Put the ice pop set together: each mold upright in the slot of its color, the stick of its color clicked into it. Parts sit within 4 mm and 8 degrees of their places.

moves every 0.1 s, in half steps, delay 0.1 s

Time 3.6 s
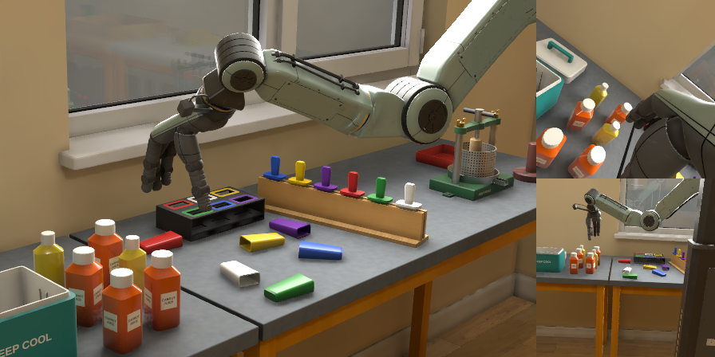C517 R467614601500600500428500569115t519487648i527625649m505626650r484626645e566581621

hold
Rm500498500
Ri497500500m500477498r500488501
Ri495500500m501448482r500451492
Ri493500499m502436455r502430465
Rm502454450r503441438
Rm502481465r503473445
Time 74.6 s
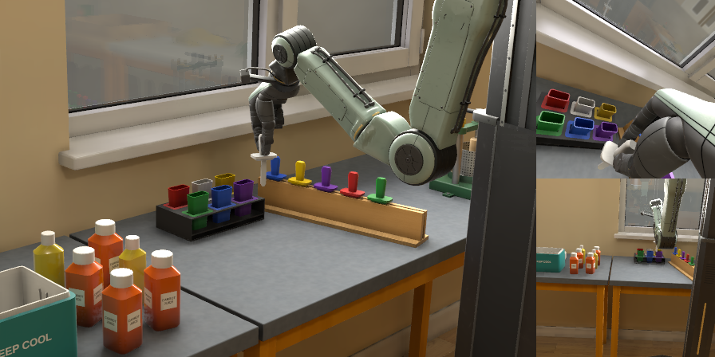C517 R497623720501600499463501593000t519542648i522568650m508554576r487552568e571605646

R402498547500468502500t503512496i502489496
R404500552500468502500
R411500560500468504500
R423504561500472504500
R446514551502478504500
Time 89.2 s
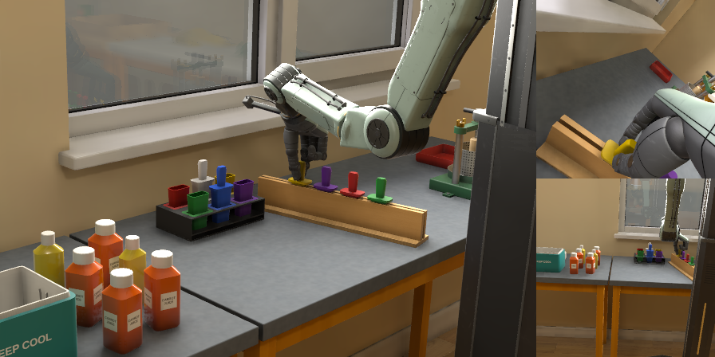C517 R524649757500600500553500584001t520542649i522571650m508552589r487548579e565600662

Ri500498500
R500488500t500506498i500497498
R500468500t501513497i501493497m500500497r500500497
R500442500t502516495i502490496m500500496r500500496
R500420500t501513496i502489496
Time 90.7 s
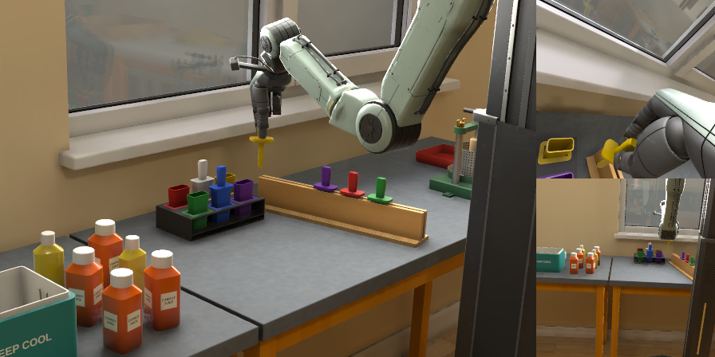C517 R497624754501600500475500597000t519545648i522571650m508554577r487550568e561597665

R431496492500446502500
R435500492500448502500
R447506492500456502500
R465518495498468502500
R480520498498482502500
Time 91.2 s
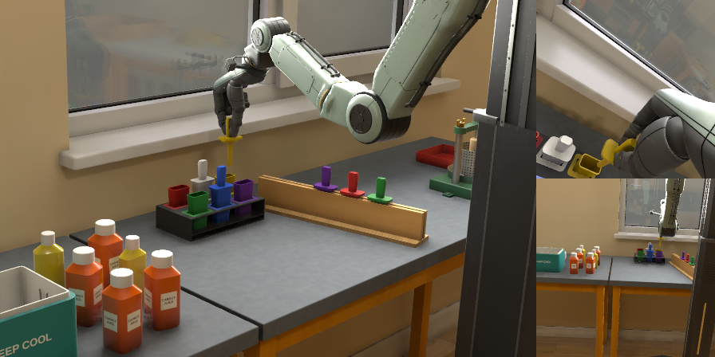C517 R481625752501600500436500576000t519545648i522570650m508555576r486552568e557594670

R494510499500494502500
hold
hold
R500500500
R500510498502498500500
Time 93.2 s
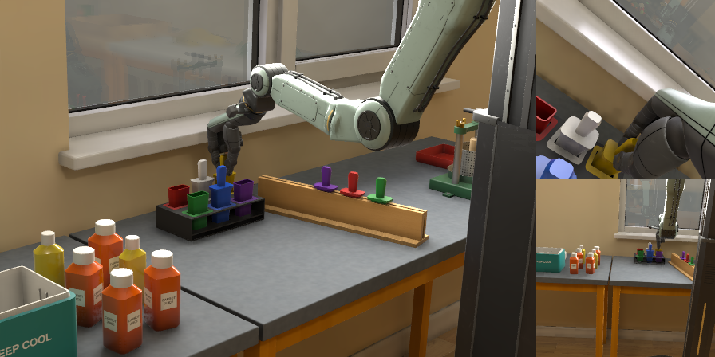C517 R480646752499600505433496574000t519543649i522569649m508555576r486552568e560597666

R504526496t501507498i501495499
R504518496t500501500i500501500
R504510496t500499500
R502504498i500501500
R502502498t500499500i500502500
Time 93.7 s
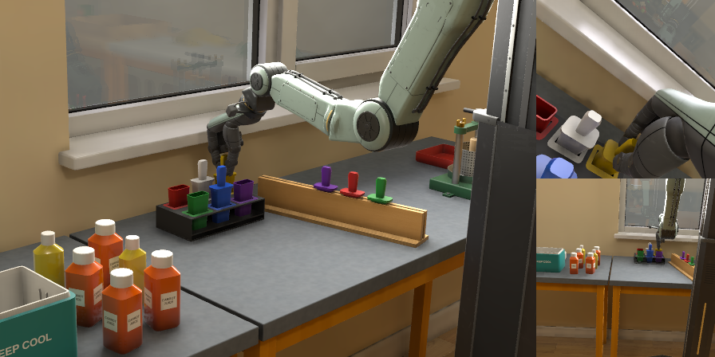C517 R480646752500600504432497574002t519541649i522570649m508555576r486552568e560597666

R502500498t500499500
R502496498t500495499i499506500m500500501r500500501
R500492500t500490500i498512501m500501504r500498505
R500478500t501491500m500498508r500499506
R500460500i499505501m500498509r500499506
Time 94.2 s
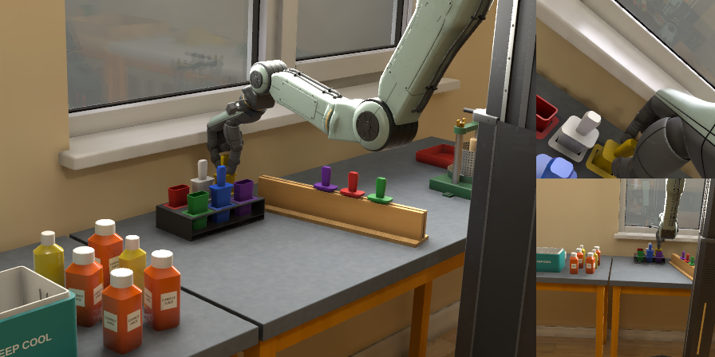C517 R480644752501600504432498574015t519533649i520581650m508554580r486550572e560597666

R504444500500504500500i500499500r501499506
R514440499498510500500i500498500r501498505
R540458499498524500500m499500503r500498504
R566480498498540500500r500499502
R584494495498552500500m500500503
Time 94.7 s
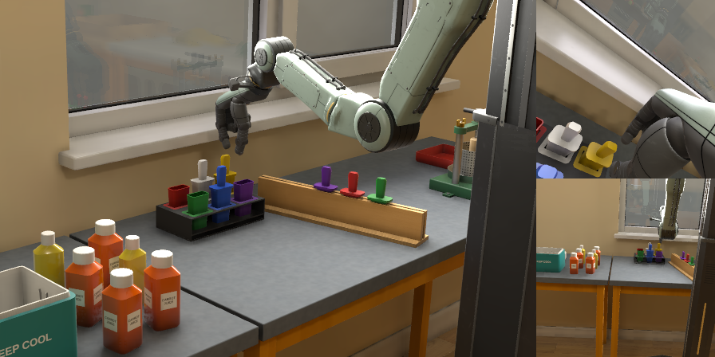C517 R489632751500600503447498585016t520531649i520581650m508552588r486548579e562599663

R594498496498560498500m500500502
R598500496498562498500
R598500496498562498500
R598504498498562498500
R598506498500562500500
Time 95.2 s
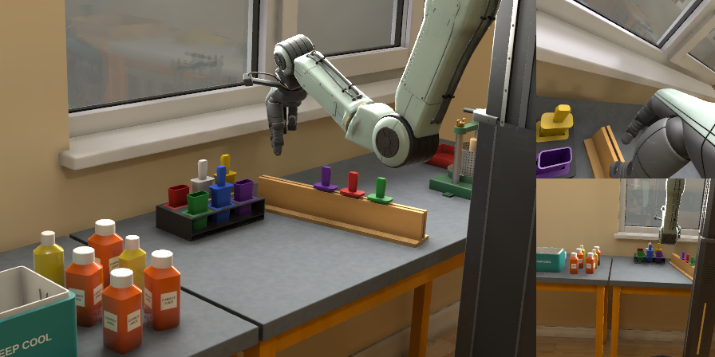C517 R515632749500600500503500600016t520531649i520581650m508552590r487548579e570603656

R598508496500562500500
R594512496498560498500
R578516497498550498500
R560522497500540498500
R534516499500524498500
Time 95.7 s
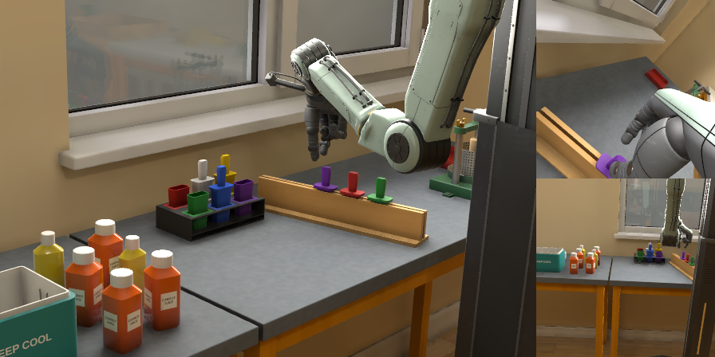C517 R538635748499600500551500586016t520531649i520581650m508552590r487548579e574604653

hold
hold
hold
R500522500t500504500i500497500
R500544498t500506500i500495500
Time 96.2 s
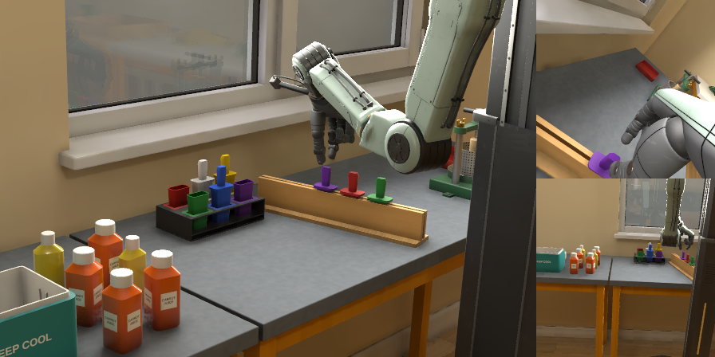C517 R539638748500600500554500584015t520532649i520580650m508552590r487548579e574604653

R502548498
R500542500t500505500i501495500
R500536500t500505500i501495500
R500528498t500505500i501495500
R500514498t499505500i500495500
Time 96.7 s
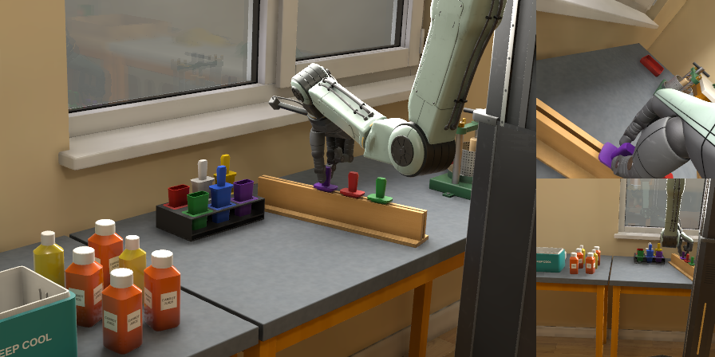C517 R539649748500600500554500584003t520540649i522572650m508552590r487548579e576605651

R500502500t500505500i500495500
Rt500500499i500497500
Rt501505498i501495498m500500499
R500498500t501510497i501491497m500500496r500500497
R500478500t501514496i502489496r500500496
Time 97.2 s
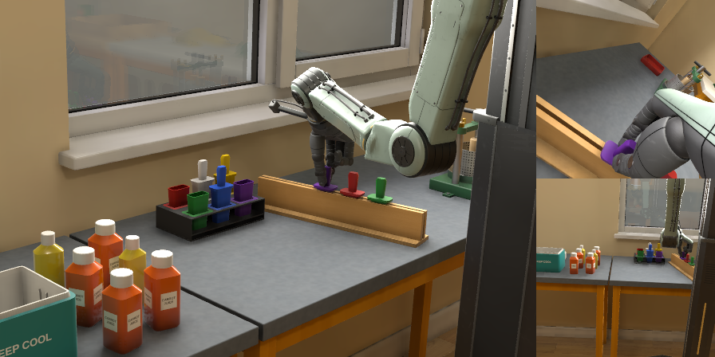C517 R539649748500600500554500584000t519542649i522569650m508552588r487548579e576605651

R500454500m500500496
R500432500t502513496i502488496m500500496r500500497
R498420500500498498500m500500496r500500497
R486434497500484498500m500500496r500500497
R469456495498470500500m500500496r500501497
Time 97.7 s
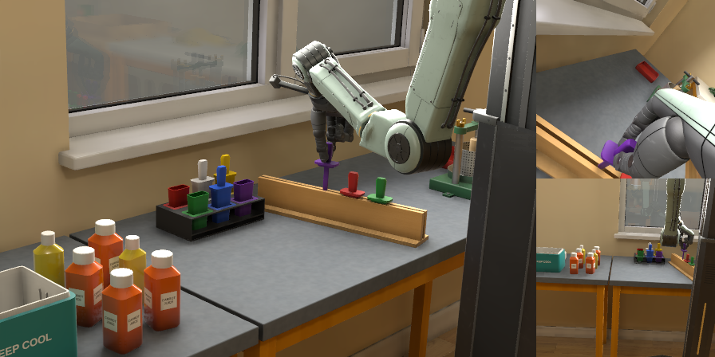C517 R538632748500600500549499587000t519543648i522569650m508553582r487548573e574604653

R451470492498458500500m500500496r500501497
R435476492500450500500
R429482488500446500500m500501497r500501497
R427484488500444500500
R425484488500442502500
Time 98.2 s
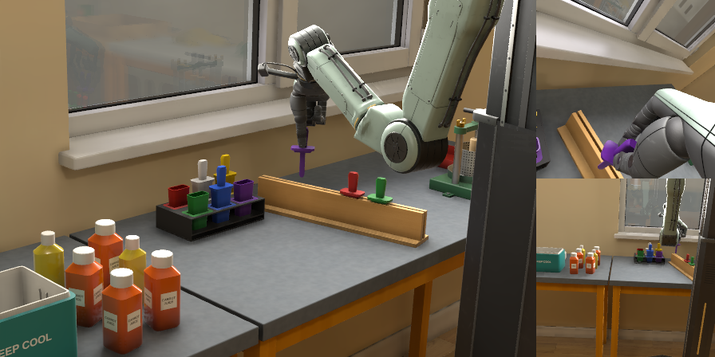C517 R520625745501600500504500600000t519543648i522569650m508554577r487550569e572604654

R425488488498442502500r500502499
R425490488498444502500
R425492488500444502500
R429498488500446502500
R435502490498452502500
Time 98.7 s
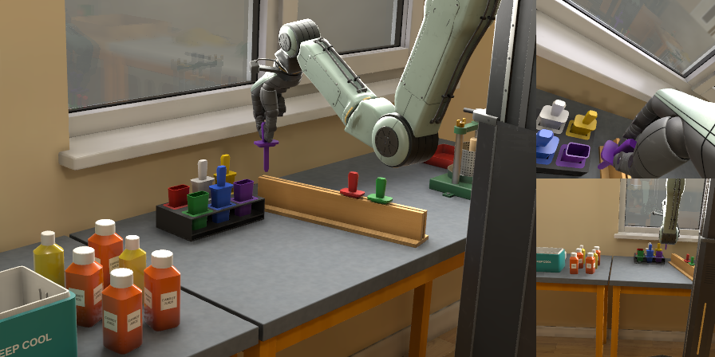C517 R499623742501600500451500587000t519543648i522569650m508554576r487552568e568602658

R451514492498464502500
R469522495500476504500
R488516497500488502500
R498506498
hold
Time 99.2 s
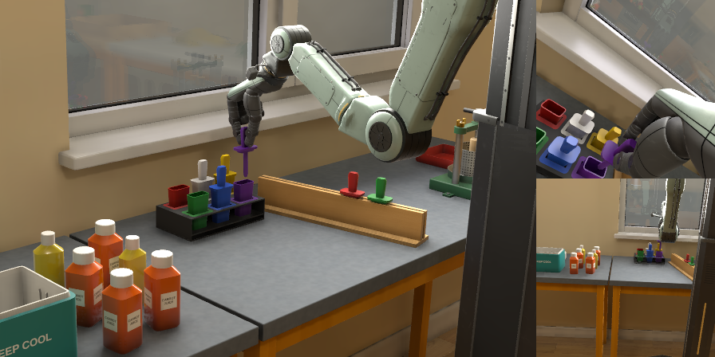C517 R492626741501600500435500576000t519543648i522569650m508554576r487552568e566601660

hold
R502518498501500506500
R502536496503498508500
R502548496
R500552498502500502500
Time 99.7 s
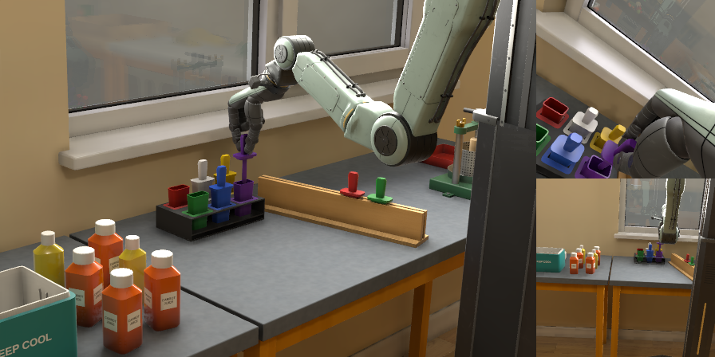C517 R492633740497600501434497575000t519543648i522569650m508554576r487552568e569602657

R498548500
R498540500
R500534500
R502536498
R502538498
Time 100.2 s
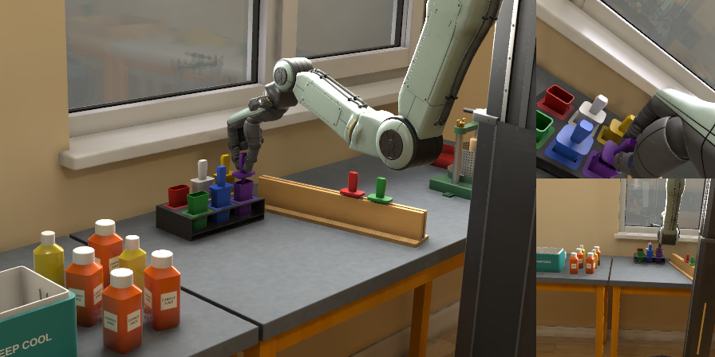C517 R491643741497600502434496575000t519544648i522569650m508554576r487552568e570603655

R502536498
R502536498
R502534500
R502536498
hold
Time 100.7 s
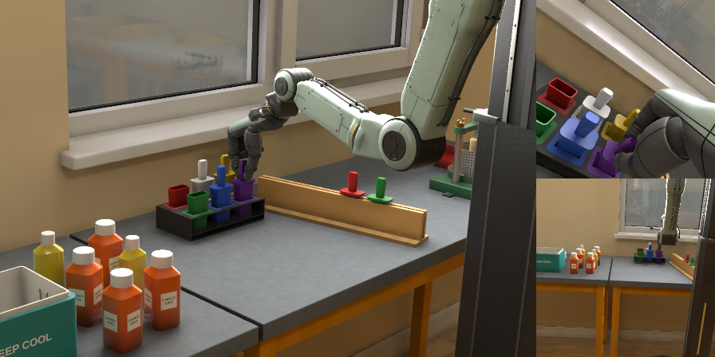C517 R491646741496600503434495575000t519543648i522569650m508554576r487552568e571603654

hold
R502526498t501510497i501491497
R502518498t500503499i500497499
R502510498t500499500i500501500
R502504498
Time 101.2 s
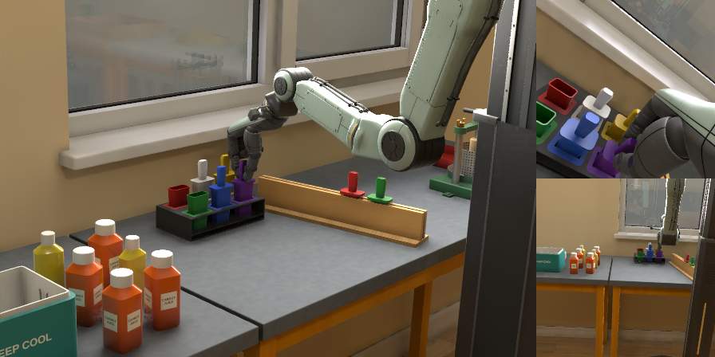C517 R491646741496600502434496575000t519542648i522569650m508554576r487552568e571603654

R502500498i500502500
Rt500499500
R500496500t500497500i499503500
R500490500t501492500i499507500m500499503r500498503
R500476500t501491500i499510500m500497505r500497507
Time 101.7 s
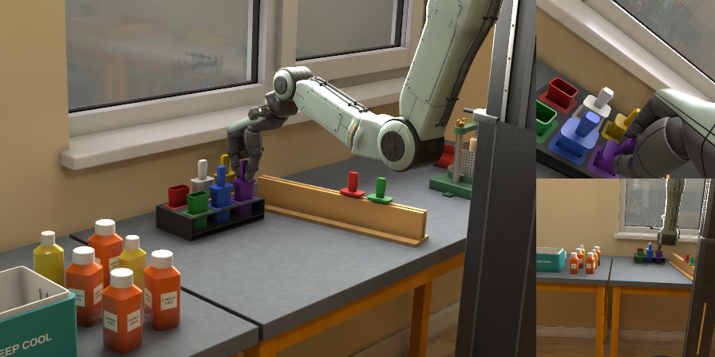C517 R492645740497600502434496575006t519538648i521574650m508553577r487551568e571603654

R502462500i499507500m500499509r500497508
R508446499500504500500m500501506r500499507
R518438498500510500500m500500504r500500505
R550456494498524498500m500500503
R581482489498538498500m500500504r500500502
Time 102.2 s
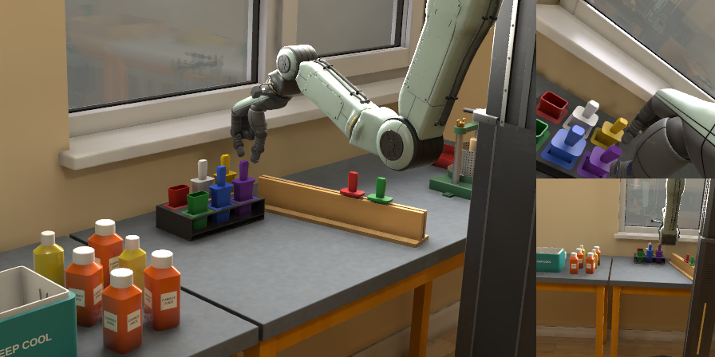C517 R497632740497600502442497581015t520532648i520581650m508552586r487549578e572604654

R599494485498546498500
R605498485498550498500m500501502
R607500487500550498500
R607502487498550496500
R605504485498550496500
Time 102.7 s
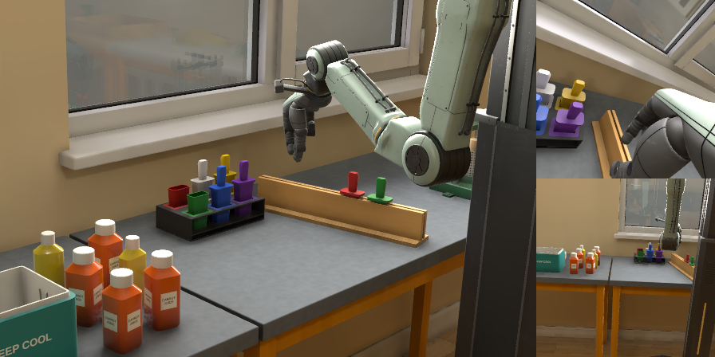C517 R526631736498600502484498599016t520532648i520581650m508553589r487549579e583607641

R605504485498550496500
R607504485498550498500
R607506487498550498500
R605510487498550496500
R601514487498548496500
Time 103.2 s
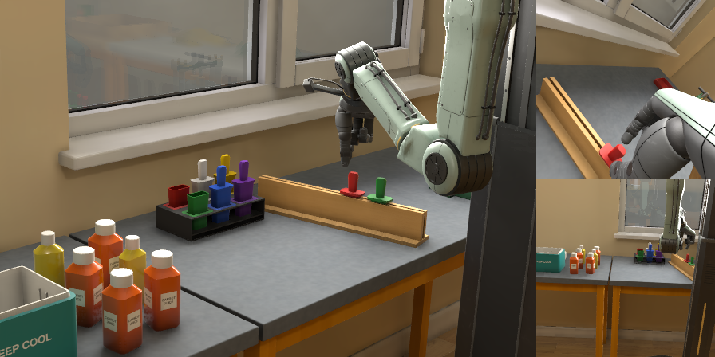C517 R555632731499600501532500595016t520532648i520581650m508553589r487549579e590608632

R583518489498542498500
R561520491498532498500
R532514495500518498500
R510506499
hold
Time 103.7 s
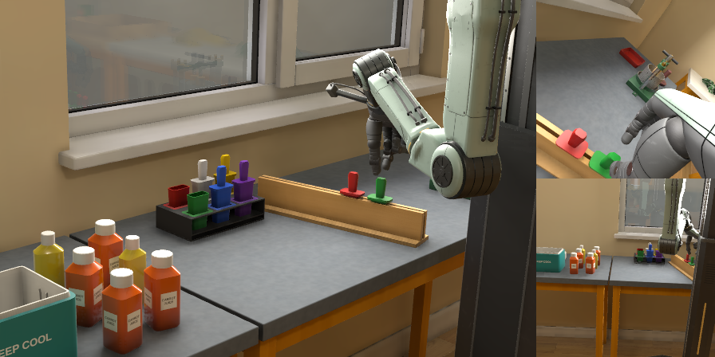C517 R569636729499600500553501585016t520532648i520581650m508553589r487549579e591608628

hold
R500524500500500498500t500501500i500499500
R500544500t500504500i501496500
R502548500
R500542500t500504500i500496500
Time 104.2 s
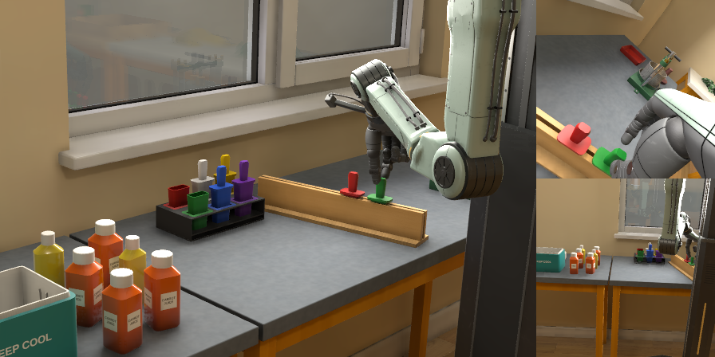C517 R569643729500600500553500585012t520535648i521578650m508553589r487549579e592608626

R500534500t500503500i500496500
R500526500t500503500i500496500
R500516498t500503500i501496500
Rt499503500i500496500
Rt499503500i500496500
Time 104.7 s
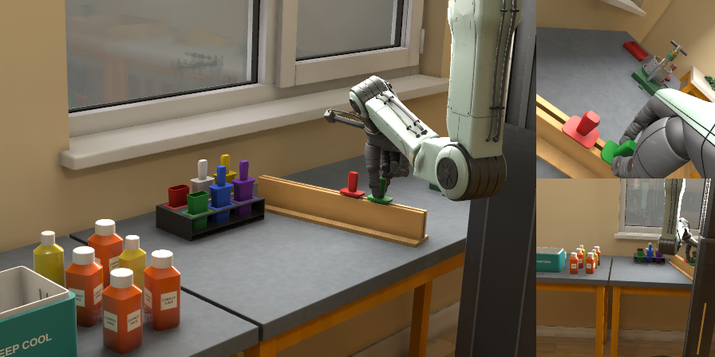C517 R569649729500600500553500585004t520539648i521572650m508553589r487549579e593607625

Rt500504500i500496500
Rt500504500i500495500
Rt500499500i500499500
R500486500t501504498i501495498r500500499
R500464500t501509497i502491496m500500496r500500496
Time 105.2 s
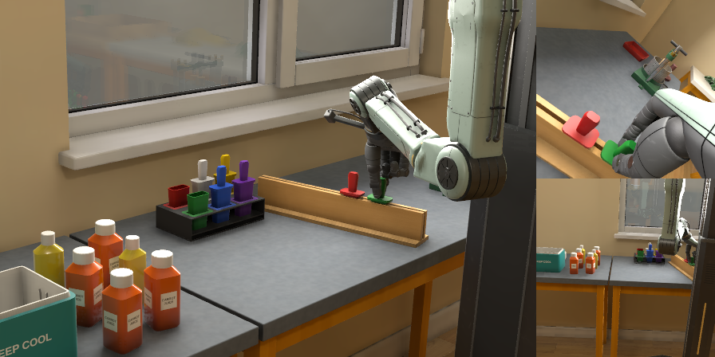C517 R569648729500600500553500585001t519540649i522569650m508553589r487549579e593608625

R500438502t501513496i502489496
R500416502m500500496r500500496
R476422498500490498500m500500496r500500497
R437446491498476498500t502511497m500500496r500500497
R413468487498466500500m500500496r500501497
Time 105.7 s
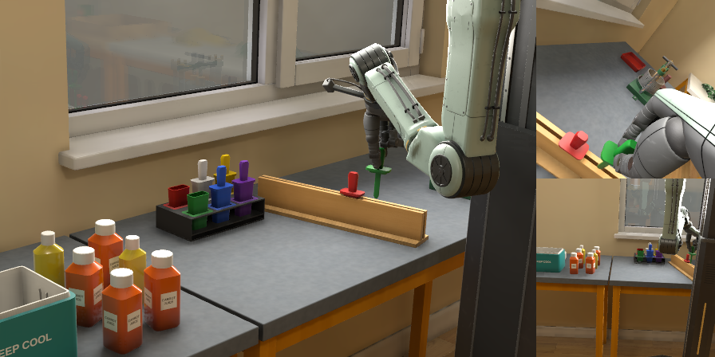C517 R562630728501600500546500589000t519542648i522568650m508553582r487549573e590608631

R404480486500464500500
R402486486500464500500m500500496r500501497
R403490488498464502500
R401492488498464502500m500500497r500501497
R400490486500464502500
